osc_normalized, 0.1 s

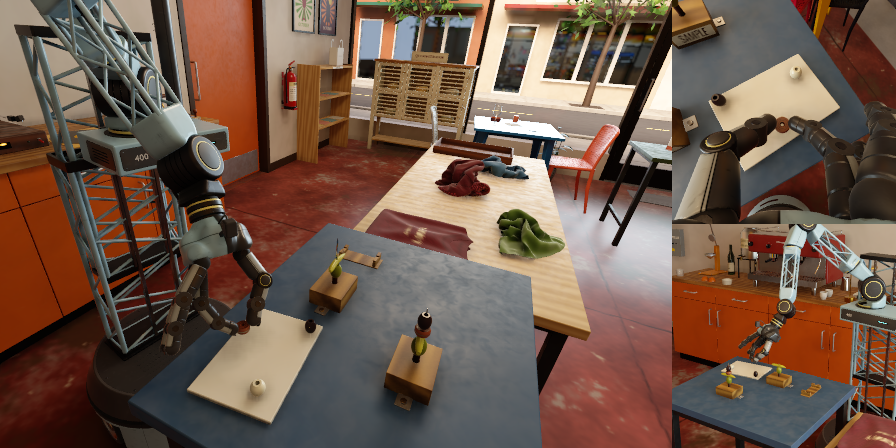R 729 -220 57, 60 -20 -77, -32 -95 0, 15, tips 0 -22 176, 30 109 168, 0 16 178, -30 111 168. Camera 1098 -504 472, -49 74 -46, 82 57 6

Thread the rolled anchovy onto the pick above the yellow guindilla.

[0.013, 0.091, 0.082, 0.000, -0.001, 0.039, 1.00, 0.000, 0.000, 0.000, 0.000, 0.000, 0.000, 0.000, 0.000, 0.000, 0.000, 0.000, 0.000]
